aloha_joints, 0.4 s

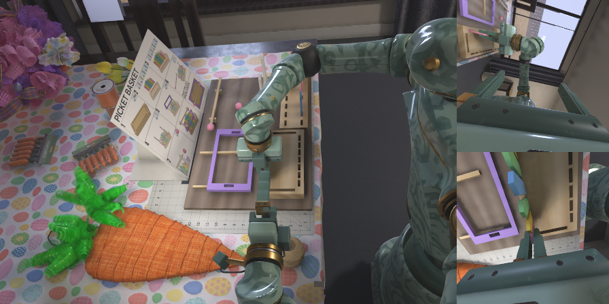R joints 93 22 -77 95 -143 123 -62, 530 -69 87, 0 0 -100, -100 0 0, 5. L joints 93 71 -76 110 -22 60 -11, 484 160 304, 0 -100 0, 1 0 100, 110. Torso joints 194. Base. Camera 390 654 1011, 20 -64 -74, -98 -11 -16
[1.624, 1.233, -1.330, 1.928, -0.383, 1.042, -0.189, 1.00, 1.629, 0.376, -1.345, 1.655, -2.500, 2.149, -1.076, 0.05, 0.194, 0.000, 0.000, 0.000]

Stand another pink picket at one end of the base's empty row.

[1.624, 1.233, -1.330, 1.928, -0.383, 1.042, -0.189, 1.00, 1.632, 0.375, -1.346, 1.653, -2.498, 2.150, -1.077, 0.22, 0.194, 0.000, 0.000, 0.000]
